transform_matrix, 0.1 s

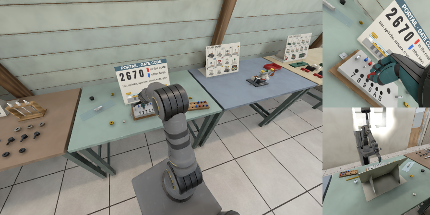R 555 -45 93, 0 0 -100, 97 -23 0, 5, tips 12 30 104, 20 47 106, 6 49 105. Base. Camera 9 120 688, 59 -33 -74, -49 -87 0
matrix: 0.228 0.974 -0.003 0.555 0.974 -0.228 -0.001 -0.045 -0.002 -0.003 -1.000 0.093; gripper: 0.005; thumb: 0.012 0.030 0.104; index: 0.020 0.047 0.106; middle: 0.006 0.049 0.105
base: 0.000 0.000 0.000

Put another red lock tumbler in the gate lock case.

matrix: 0.206 0.979 -0.001 0.563 0.979 -0.206 0.002 -0.013 0.002 -0.001 -1.000 0.079; gripper: 0.000; thumb: 0.013 0.035 0.103; index: 0.020 0.044 0.105; middle: 0.006 0.047 0.104
